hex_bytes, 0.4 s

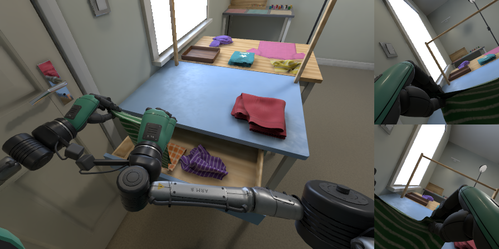R -98 318 341, -4 66 75, 22 -73 65, 0, tips 15 41 125, 20 51 126, 4 49 126, -13 47 122, -28 49 110. L -232 318 396, 37 67 65, -18 73 -66, 0, tips 15 -40 125, 21 -53 126, 4 -49 126, -12 -47 122, -28 -49 109. Base. Head 14 36. Camera 1276, -3 69 72, 100 4 0

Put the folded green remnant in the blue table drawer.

8137047B28598077EFFFF8008008008008008008008008008008008008008008008068FF7B77BF8027E2FFF800800800800800800800800800800800800800800800800800800800800
